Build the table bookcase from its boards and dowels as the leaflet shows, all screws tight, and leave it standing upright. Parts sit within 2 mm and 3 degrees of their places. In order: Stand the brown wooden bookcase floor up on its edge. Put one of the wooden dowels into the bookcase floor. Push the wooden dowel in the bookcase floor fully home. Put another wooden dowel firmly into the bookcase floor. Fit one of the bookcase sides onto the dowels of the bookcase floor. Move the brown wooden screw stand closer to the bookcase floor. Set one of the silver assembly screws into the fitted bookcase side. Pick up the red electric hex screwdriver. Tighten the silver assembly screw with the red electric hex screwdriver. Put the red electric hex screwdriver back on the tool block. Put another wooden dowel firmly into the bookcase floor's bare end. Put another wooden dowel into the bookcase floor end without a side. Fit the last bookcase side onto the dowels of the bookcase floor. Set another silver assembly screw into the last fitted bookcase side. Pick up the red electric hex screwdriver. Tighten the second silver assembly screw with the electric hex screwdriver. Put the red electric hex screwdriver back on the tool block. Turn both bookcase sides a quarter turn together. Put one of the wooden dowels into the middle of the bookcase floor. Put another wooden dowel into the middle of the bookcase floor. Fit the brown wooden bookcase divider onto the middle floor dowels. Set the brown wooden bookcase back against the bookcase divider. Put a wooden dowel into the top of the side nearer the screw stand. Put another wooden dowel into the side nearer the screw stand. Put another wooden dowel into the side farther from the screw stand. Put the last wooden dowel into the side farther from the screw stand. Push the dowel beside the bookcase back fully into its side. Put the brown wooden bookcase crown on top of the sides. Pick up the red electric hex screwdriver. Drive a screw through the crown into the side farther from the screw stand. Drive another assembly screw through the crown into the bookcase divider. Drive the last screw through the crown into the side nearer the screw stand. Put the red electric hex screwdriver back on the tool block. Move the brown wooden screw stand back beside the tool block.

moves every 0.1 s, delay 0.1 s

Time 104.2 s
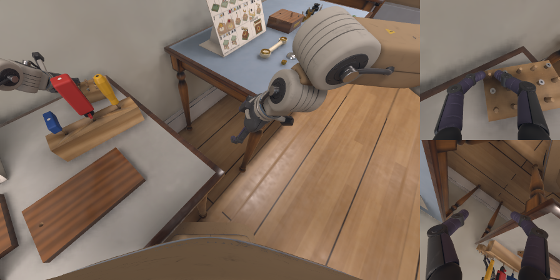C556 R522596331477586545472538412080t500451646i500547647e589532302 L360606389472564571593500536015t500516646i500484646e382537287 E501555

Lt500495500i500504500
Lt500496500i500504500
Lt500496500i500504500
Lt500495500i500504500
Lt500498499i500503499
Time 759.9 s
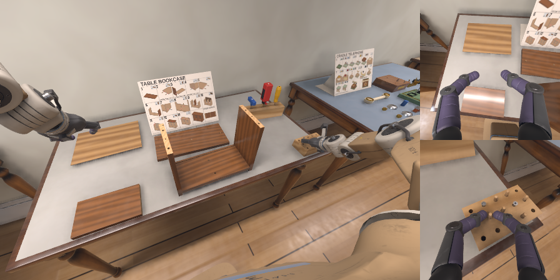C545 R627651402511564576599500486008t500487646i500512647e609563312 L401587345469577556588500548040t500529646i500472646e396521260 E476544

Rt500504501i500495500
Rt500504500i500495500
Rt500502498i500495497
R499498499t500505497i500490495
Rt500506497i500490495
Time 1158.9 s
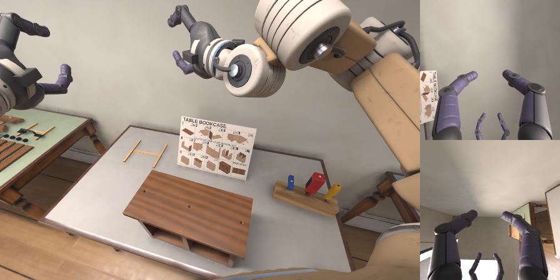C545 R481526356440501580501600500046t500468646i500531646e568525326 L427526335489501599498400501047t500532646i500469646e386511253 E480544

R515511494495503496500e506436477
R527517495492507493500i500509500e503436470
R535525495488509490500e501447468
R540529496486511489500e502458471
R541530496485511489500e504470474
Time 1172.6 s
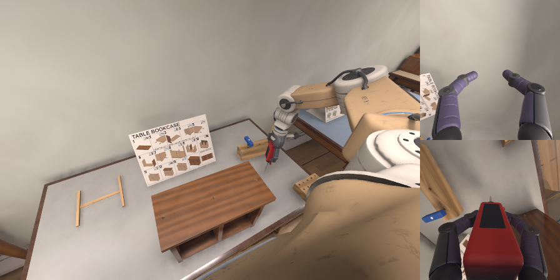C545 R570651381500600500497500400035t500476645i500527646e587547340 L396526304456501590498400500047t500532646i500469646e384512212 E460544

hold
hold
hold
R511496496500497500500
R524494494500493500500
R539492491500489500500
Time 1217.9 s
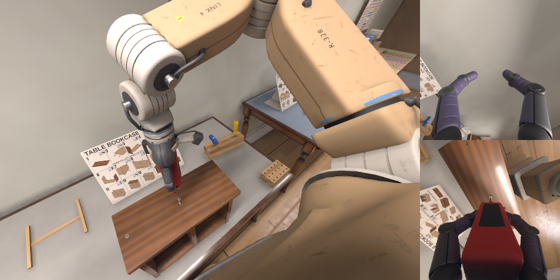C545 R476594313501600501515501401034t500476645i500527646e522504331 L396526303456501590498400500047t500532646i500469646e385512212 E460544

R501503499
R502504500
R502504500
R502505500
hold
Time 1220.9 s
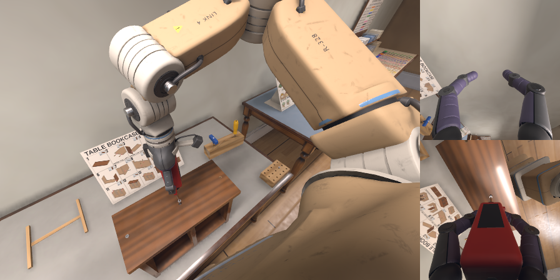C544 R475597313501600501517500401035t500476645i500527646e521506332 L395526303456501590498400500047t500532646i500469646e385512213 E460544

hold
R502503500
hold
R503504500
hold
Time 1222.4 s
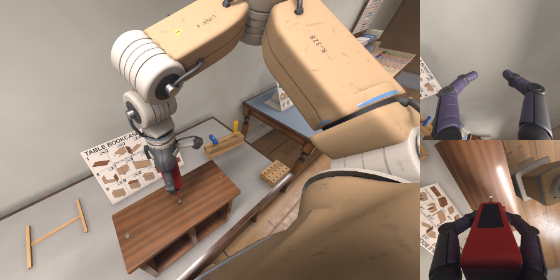C544 R475599313501600501518501402035t500476645i500527646e521506332 L395526303456501590498400500047t500532646i500469646e385512213 E460544

R503504500
R503504500
R503504500
hold
R503504500
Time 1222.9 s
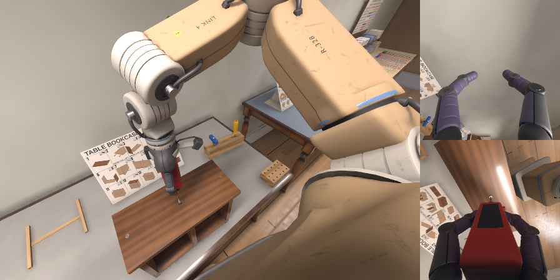C544 R475599313501600501518501402035t500476645i500527646e521507332 L395526303456501590498400500047t500532646i500469646e385512213 E460544

R502504500
R502504500
R503504500
R503504500
R503504500
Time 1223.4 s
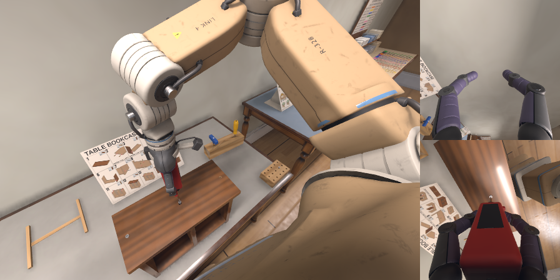C544 R475599313501600501518501402035t500476645i500527646e521507332 L395526303456501590498400500047t500532646i500469646e385512213 E460544

hold
R503504500
hold
R502504500
R502504500
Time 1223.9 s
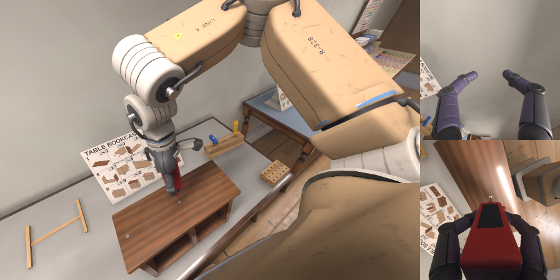C544 R475600313501600501518501402035t500476645i500527646e521507332 L395526303456501590498400500047t500532646i500469646e385512213 E460544

R503504500
R503504500
hold
R503504500
R503505500
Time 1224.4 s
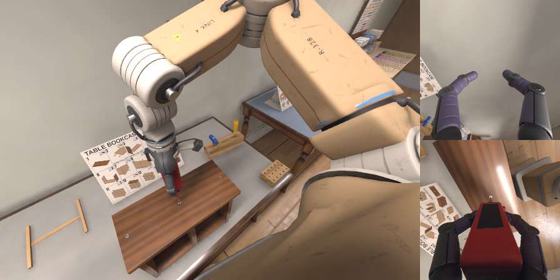C544 R475600313501600501519501402035t500476645i500527646e520507332 L395526303456501590498400500047t500532646i500469646e385512213 E460544

hold
hold
hold
hold
R502504500
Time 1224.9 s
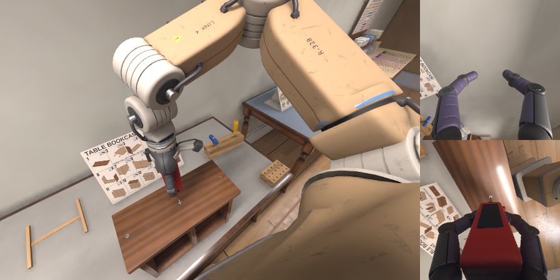C544 R475601313500600501519501402035t500476645i500527646e520508332 L395526303456501590498400500047t500532646i500469646e385512213 E460544

R502504500
R503504500
hold
R503504500
hold
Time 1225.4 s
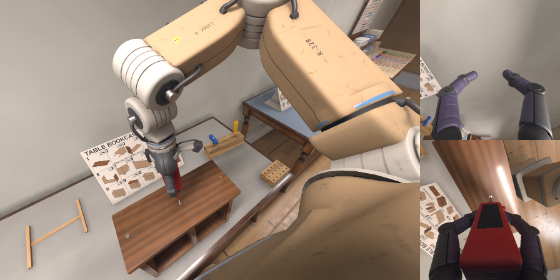C544 R475601313501600501519501402035t500476645i500527646e520508332 L395526303456501590498400500047t500532646i500469646e385512213 E460544

hold
hold
R503504500
hold
R503504500
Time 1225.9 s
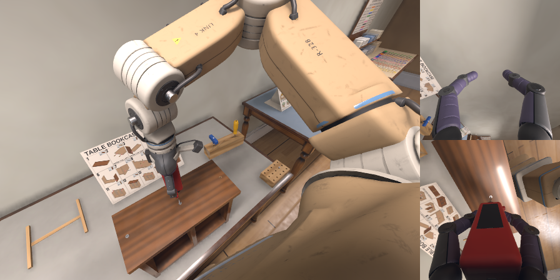C544 R475601313501600501519501402035t500476645i500527646e520508332 L395526303456501590498400500047t500532646i500469646e385512213 E460544

hold
R503504500
hold
R503504500
hold
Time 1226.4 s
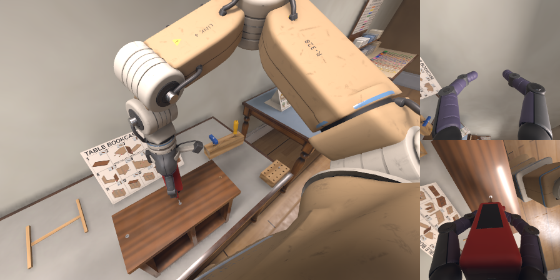C544 R475602313500600501519501402035t500476645i500527646e520508333 L395526303456501590498400500047t500532646i500469646e385512213 E460544

R503505501
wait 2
R503504500
hold
R503505500
hold
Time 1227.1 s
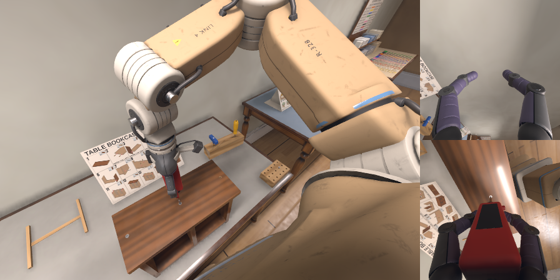C544 R475602313500600501520501402035t500476645i500527646e520508333 L395526303456501590498400500047t500532646i500469646e385512213 E460544

hold
hold
R503504501499504499500
R503504501499501499500
R503504500500499499500
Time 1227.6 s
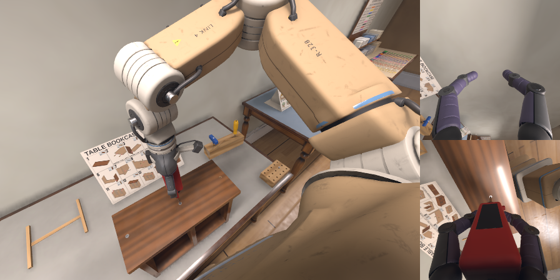C544 R475602313501600500522500402035t500476645i500527646e520509333 L395526303456501590498400500047t500532646i500469646e385512213 E460544

R503503500500496499500
R503503500500492500500
R503502500500490500500
R502497499500491500500
R502492499500493500500
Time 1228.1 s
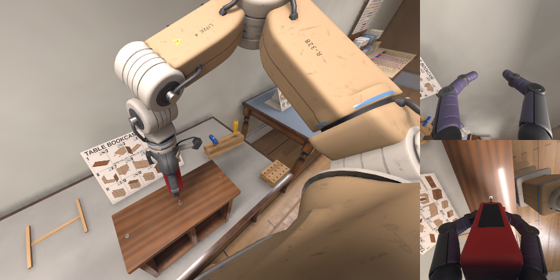C544 R476602313501600501537500407035t500476645i500527646e520508332 L395526303456501590498400500047t500532646i500469646e385512213 E460544

R502486499500496500500
R502484499
R501489499
R501495499
hold
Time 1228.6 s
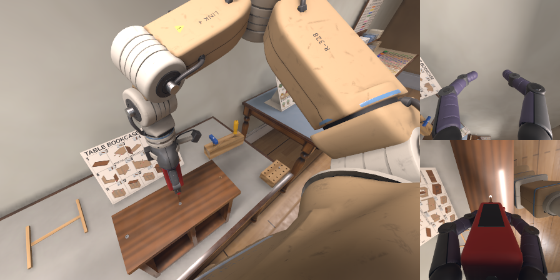C545 R476597313501600500542500409035t500476645i500527646e522505331 L396526303456501590498400500047t500532646i500469646e385511212 E460544

hold
R501492499
R502487499
R502490499
hold
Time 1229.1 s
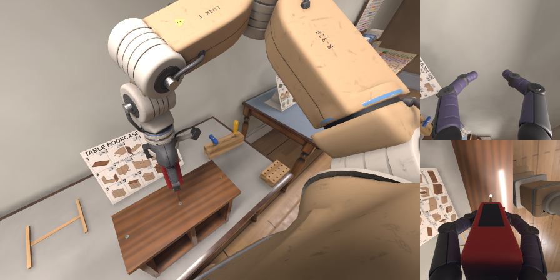C545 R476594313501600501542500409035t500476645i500527646e523503331 L396526303456501590498400500047t500532646i500469646e385511212 E460544

hold
R501498499
B500499499
B497493496
B492481490
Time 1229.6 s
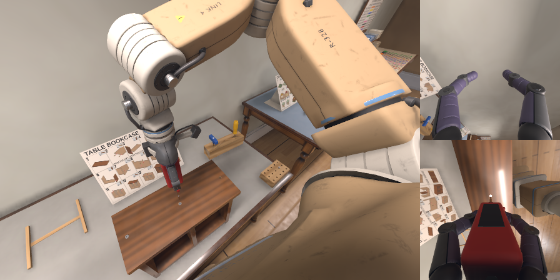C544 R476594313501600501542500409035t500476645i500527646e524503331 L396526303456501590498400500047t500532646i500469646e386511213 E460544

B487470484
B484462480
B482458478
B482459478
B484464481
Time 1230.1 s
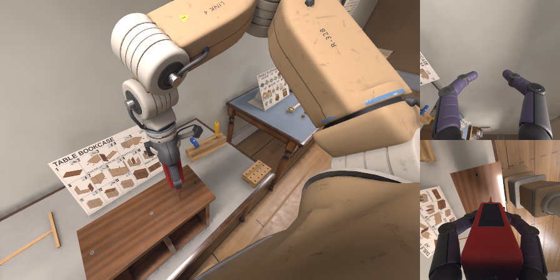C545 R476594312501600500542500409035t500476645i500527646e522503330 L396525303456501590498400500047t500532646i500469646e384511212 E460544

B490475487
B495487493
hold
hold
hold
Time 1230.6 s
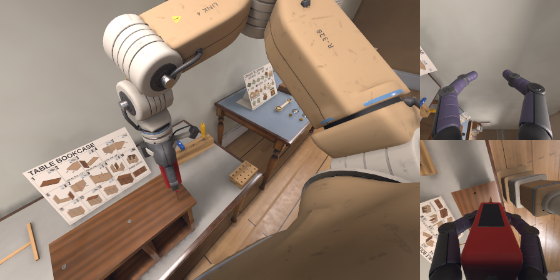C545 R475594312501600501542500409035t500476645i500527646e522503330 L395526303455501590498400500047t500532646i500469646e385512212 E460544

hold
hold
hold
hold
hold
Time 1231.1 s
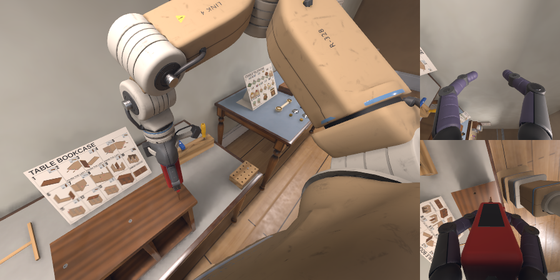C545 R476594313501600500542500409035t500476645i500527646e522503331 L396526303456501590498400500047t500532646i500469646e385511212 E460544

hold
R508498505497500503500
R517498514494501505500
R529499526493502507500
R537500534493502507500
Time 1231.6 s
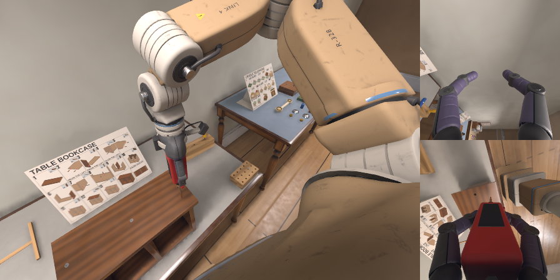C545 R482594319494600494541497409035t500476645i500527646e536506338 L396526303456501590498400500047t500532646i500469646e385511213 E460544

R540502537495502506500
R539503537497503505500
R538504536498503504500e548513504
R537504535499502503500e543512500
R538505536500502502500e538513498
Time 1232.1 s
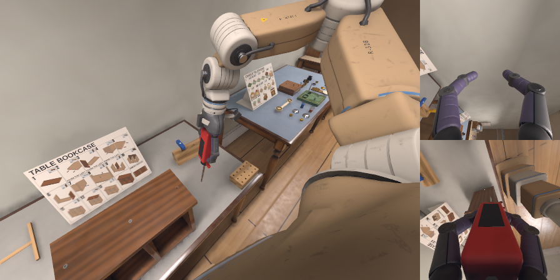C545 R502597339484598487538494408035t500476645i500527646e566514343 L396526303456501590498400500047t500532646i500469646e384512212 E460544

R537507535501503501500e530513497
R537509535501503500500
R537511535502503500500
R536512535503503499500
R535514534503503499500
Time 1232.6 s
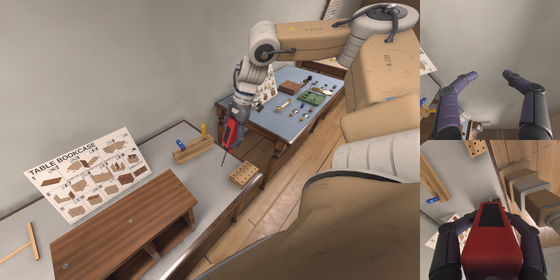C545 R522603358482598489533496406035t500476645i500527646e581522341 L395526303456501590498400500047t500532646i500469646e384512212 E460544

R535516533503502498500
R535519533503502497500
R532522532504503497500e498515504
R531525530504503496500e496516505
R529529528504502495500e490516507
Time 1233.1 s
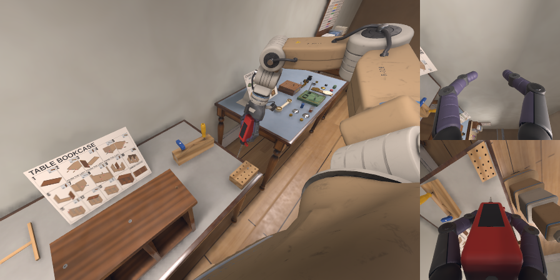C545 R540616376486599493529498404035t500476645i500527646e583530341 L395526303456501590498400500047t500532646i500469646e384512212 E460544

R526533527504502494500e485517509
R522536523504502494500e482521509
R520540519504502493500e480524509
R514540514504501493500e478525508
R508536510504501494500e478524508
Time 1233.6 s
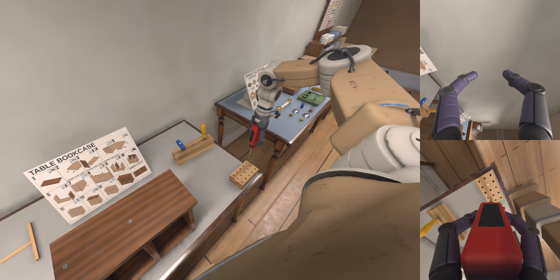C545 R552637389497600499526499403035t500476645i500527646e575541345 L395526303456501590498400500047t500532646i500469646e384512212 E460544

R504532505503501495500
R500526501
R499520499
R499513498
R498504498
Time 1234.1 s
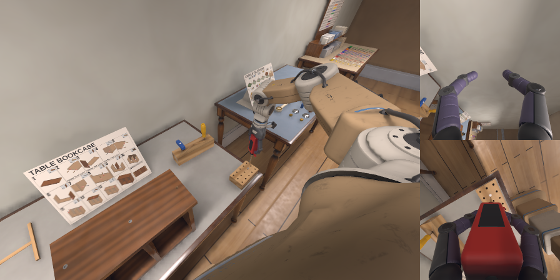C545 R554652391501600501525500403035t500476645i500527646e569550346 L395526303456501590498400500047t500532646i500469646e384512212 E460544

hold
R499497498
hold
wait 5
R499496497
hold
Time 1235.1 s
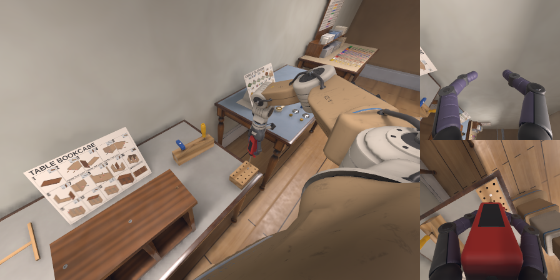C545 R554652391501600501525501403035t500476645i500527646e569550346 L395526303456501590498400500047t500532646i500469646e384512212 E460544

R499496497
hold
hold
R500503497
R501509497
R501509498
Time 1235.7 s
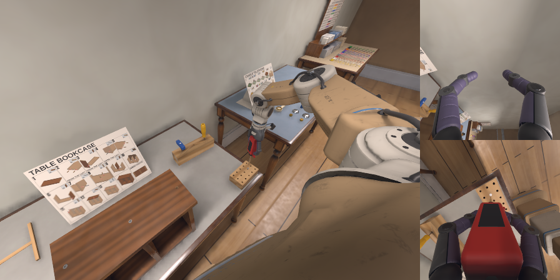C545 R553654390501600501525501403035t500476645i500527646e568552346 L395526303456501590498400500047t500532646i500469646e384512212 E460544

R500508498
R500506498
R500504498
R500502498
R500500498
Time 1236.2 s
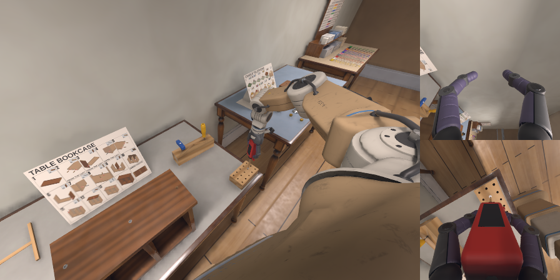C545 R554659390501600501525501403035t500476645i500527646e566555346 L395526303456501590498400500047t500532646i500469646e384512212 E460544

hold
hold
R500498498
R500499498
R499500497
hold
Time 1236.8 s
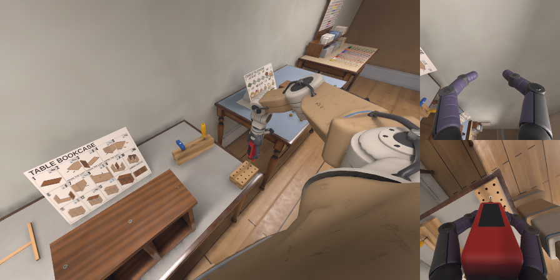C545 R554660391501600501525501403035t500476645i500527646e565556346 L395526303456501590498400500047t500532646i500469646e384512212 E460544

R500499498
R500499498
hold
hold
hold
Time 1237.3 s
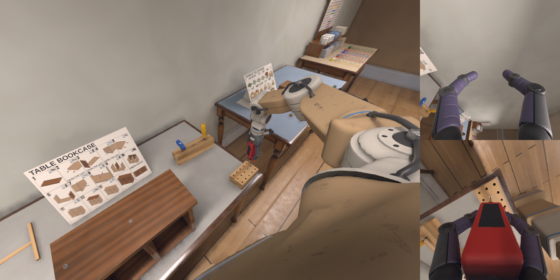C545 R554660391501600501525501403035t500476645i500527646e565556346 L395526303456501590498400500047t500532646i500469646e384512212 E460544

hold
hold
R501496497
R501492497
R500488498
R499484498
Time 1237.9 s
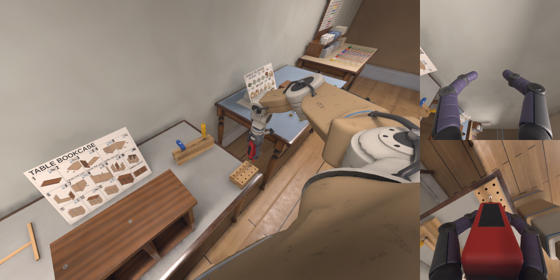C545 R554658390501600501525501403035t500476645i500527646e566555346 L395526303456501590498400500047t500532646i500469646e384512212 E460544

R499480498
R500477498
R501475497
R501475498
R500479498
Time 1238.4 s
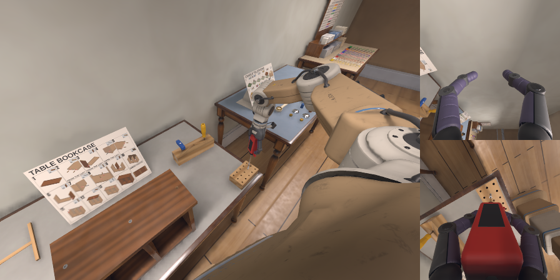C545 R554648391501600501525501403035t500476645i500527646e571548346 L395526303456501590498400500047t500532646i500469646e384512212 E460544

R500484498
R500490497
hold
hold
hold
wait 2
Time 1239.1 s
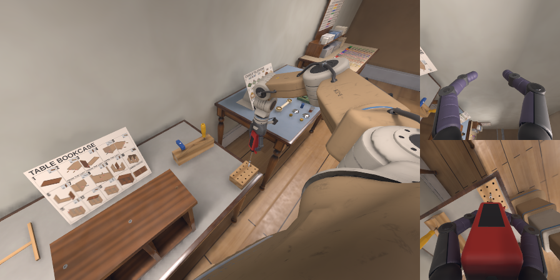C545 R554644390501600501525501403035t500476645i500527646e572546346 L395526303456501590498400500047t500532646i500469646e384512212 E460544

hold
R499491498
R498483497
R496475495
R494469493
R491462491
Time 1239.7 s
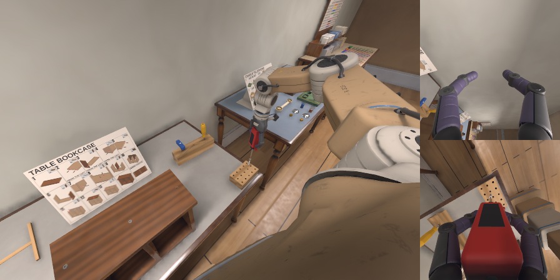C545 R552635389501600501525501403035t500476645i500527646e575541345 L395526303456501590498400500047t500532646i500469646e384512212 E460544

R487456488
R482453485e501477498
R477452481e495473499
R474454478e492473499
R470456476e488471499
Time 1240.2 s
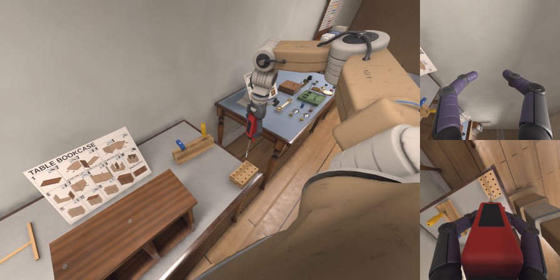C545 R542612382501600502525502403035t500476645i500527646e577529343 L395526303456501590498400500047t500532646i500469646e384512212 E460544

R467461473e483471499
R464464471e480470498
R463468470e477468496
R461470469e474471496
R460474468e471473495
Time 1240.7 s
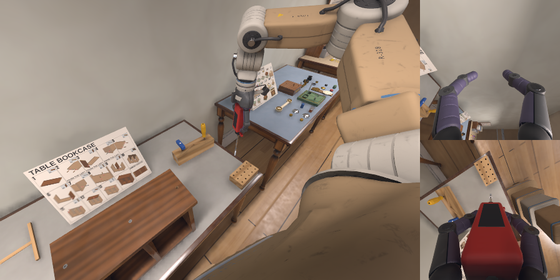C545 R524595368501600502525502403035t500476645i500527646e569513341 L395526303456501590498400500047t500532646i500469646e384512212 E460544

R458477466e469476495
R458480466e468482495
R457482466e465482493
R457485465e463481490
R457486465499499501500e462484490
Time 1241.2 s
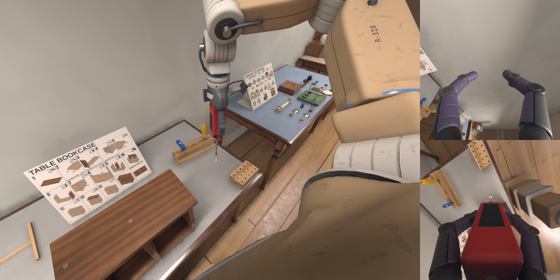C545 R502585351501600502525502403035t500476645i500527646e552502337 L395526303456501590498400500047t500532646i500469646e385511212 E460544

R457488465e461490490
R457490466e459494489
R461493468e461497488
R464494471e464498488
R469495475e469499488
